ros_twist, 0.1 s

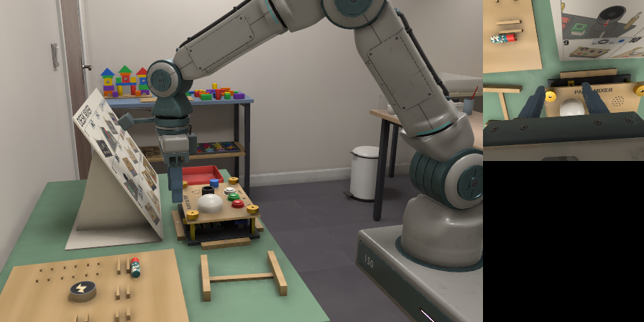R 552 -184 109, 0 0 -100, -1 -100 0, 60. Base. Camera 640 666 423, -25 -93 -29, -97 26 0

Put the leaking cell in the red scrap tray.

twist: {linear: {x: 0.176, y: 0.223, z: -0.055}, angular: {x: 0.00, y: 0.00, z: 0.00}}
gripper: {position: 0.060}
cmd_vel: {linear: {x: 0.000, y: 0.000}, angular: {z: 0.00}}
